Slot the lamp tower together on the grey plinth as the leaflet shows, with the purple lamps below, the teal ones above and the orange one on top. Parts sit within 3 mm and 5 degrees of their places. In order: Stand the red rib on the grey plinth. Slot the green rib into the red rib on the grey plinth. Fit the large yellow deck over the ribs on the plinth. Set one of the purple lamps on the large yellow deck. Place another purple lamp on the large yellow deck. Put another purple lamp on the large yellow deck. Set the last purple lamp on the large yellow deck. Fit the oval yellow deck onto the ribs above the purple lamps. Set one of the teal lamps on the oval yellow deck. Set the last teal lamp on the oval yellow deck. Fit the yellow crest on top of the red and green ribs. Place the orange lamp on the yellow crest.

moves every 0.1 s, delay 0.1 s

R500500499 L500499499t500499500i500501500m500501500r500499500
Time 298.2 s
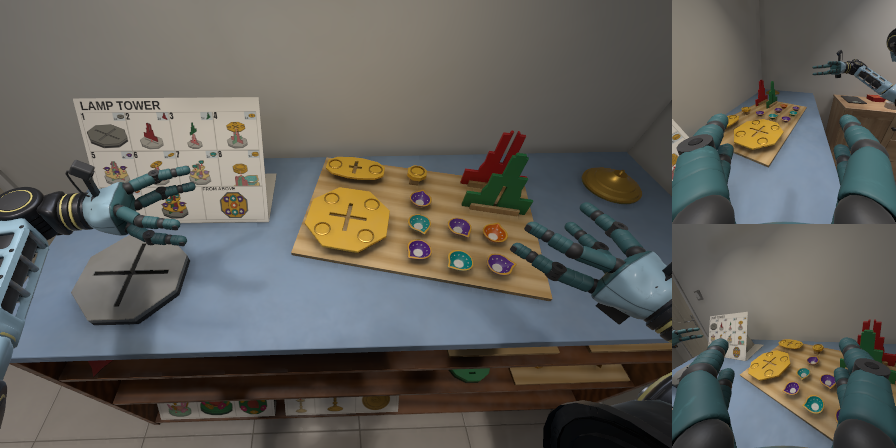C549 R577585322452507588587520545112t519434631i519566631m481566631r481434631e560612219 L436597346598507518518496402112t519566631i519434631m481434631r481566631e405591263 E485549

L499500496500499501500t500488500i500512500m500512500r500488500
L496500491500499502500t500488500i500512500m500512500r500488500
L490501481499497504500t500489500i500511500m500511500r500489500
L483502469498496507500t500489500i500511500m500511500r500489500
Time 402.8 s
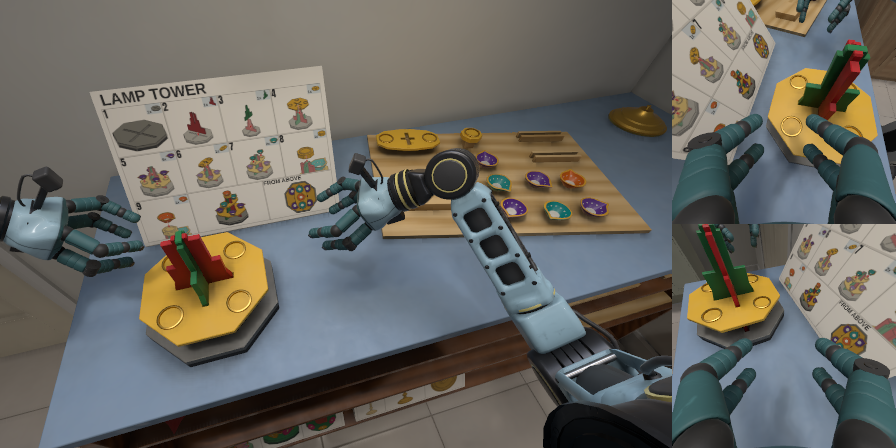C549 R502605348420557518521499598065t519459631i519540631m481541631r481460631e582609279 L420598332568564535546500411044t519530631i519470631m481469631r481530631e382579238 E485549

R560498540500532500500 L499496511
R560499540500532500500
R560500541500532500500 L501499501501499499500
R560501542500532500500
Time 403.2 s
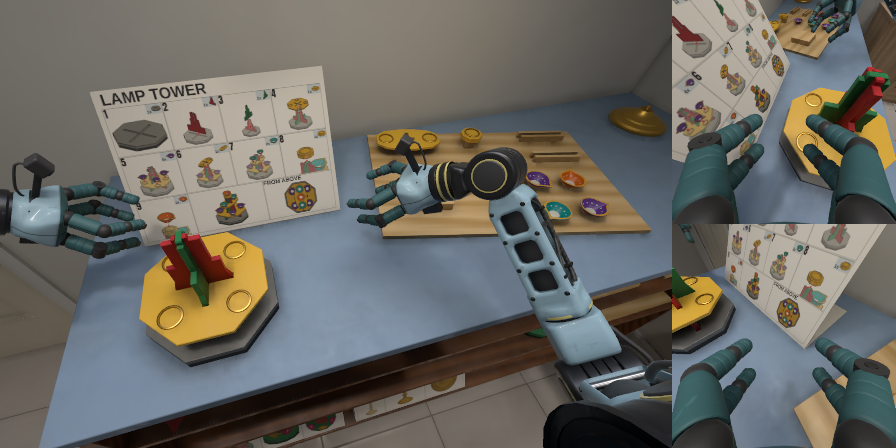C549 R521604361431557544554500584065t519459631i519541631m481541631r481459631e587609275 L419596337571558541550500413044t519530631i519470631m481469631r481530631e383580239 E485549

R560503542500532500500e498502497
R560504542500532500500 L500500499
R559505541500532500500
R559506541500533499500
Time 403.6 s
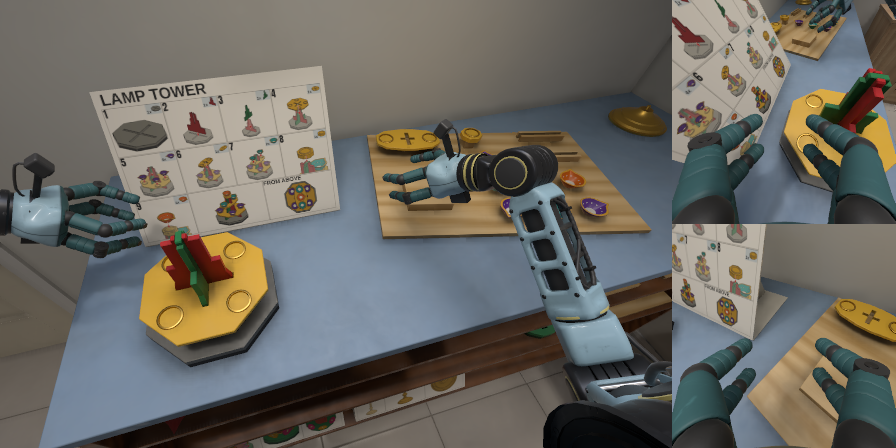C549 R538605374447557562576500565065t519459631i519541631m481541631r481459631e587609274 L419596337571557541550500414044t519530631i519470631m481469631r481530631e383580239 E485549

R558508541500533499500
R558508542501533499500
R558510542501532499500
R558510542501532499500
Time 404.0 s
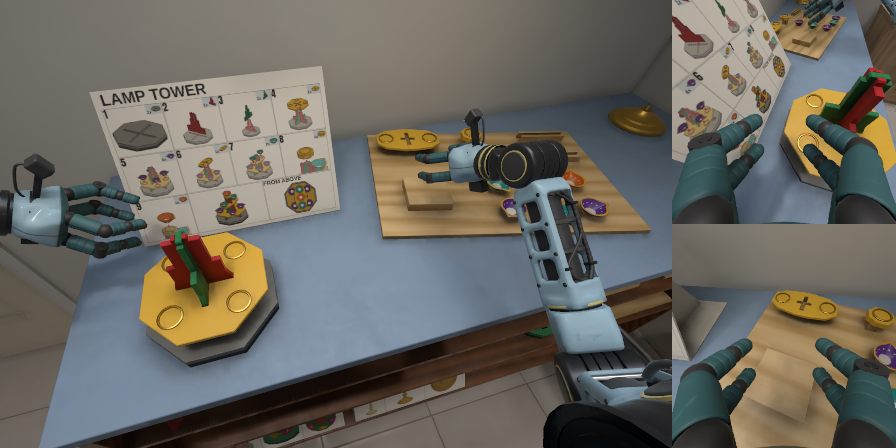C549 R560607390475558578595500530065t519459631i519541631m481541631r481459631e583609279 L419596337571557541550500414044t519530631i519470631m481469631r481530631e383580239 E485549

R558511541500532500500
R557512541500532500500
R557512541500532500500
R555513541500531499500
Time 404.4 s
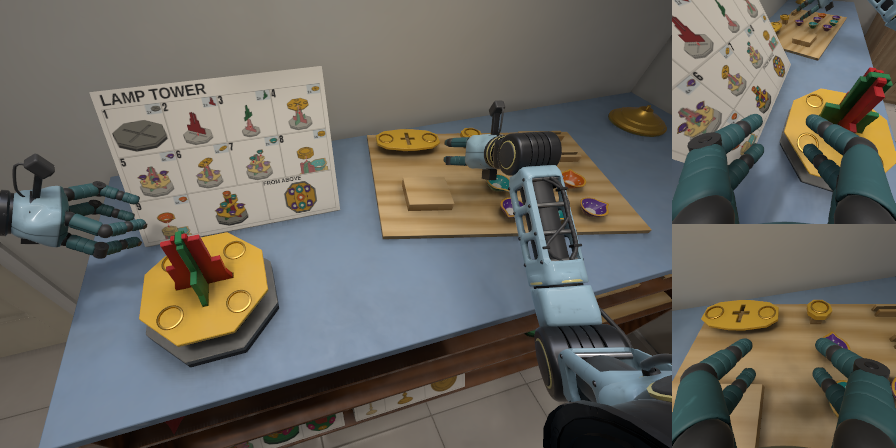C549 R580611404503558581600501496065t519459631i519541631m481541631r481459631e578606288 L419596337571557541550500414044t519530631i519470631m481469631r481530631e383580238 E485549

R548515536501528499500e485477535
R538516528501523499500
R525515517501515499500
R514513509500508499500
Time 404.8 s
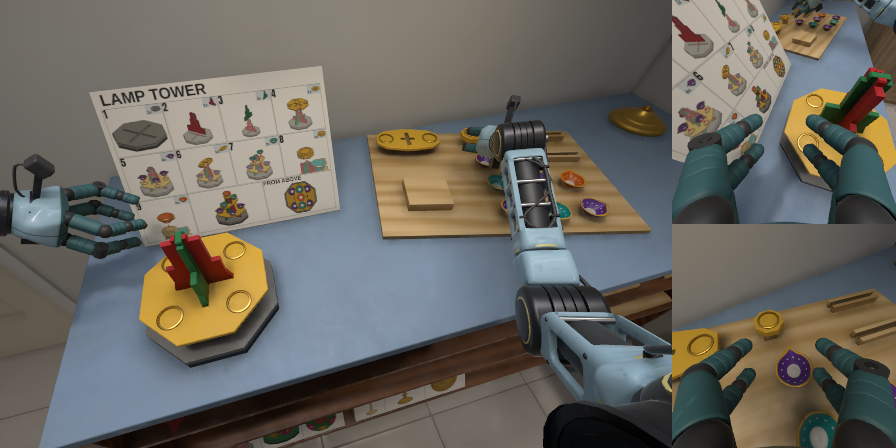C549 R594616414524558578595501469065t519459631i519541631m481541631r481459631e575600296 L419597336571557541550500414044t519530631i519470631m481469631r481530631e383580238 E485549

R505508503500504499500
hold
R500501499
hold
